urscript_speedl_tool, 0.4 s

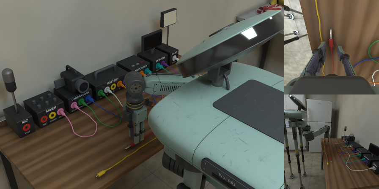R -26 857 996, 0 100 0, -66 -1 75, 34. Base. Camera 905, 0 55 83, 100 0 0

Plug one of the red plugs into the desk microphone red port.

speedl(in_tool([-0.001, -0.002, 0.007, 0.00, 0.00, -0.07]), a=5)
rq_move(183)
set_base([0.000, 0.000, 0.000])
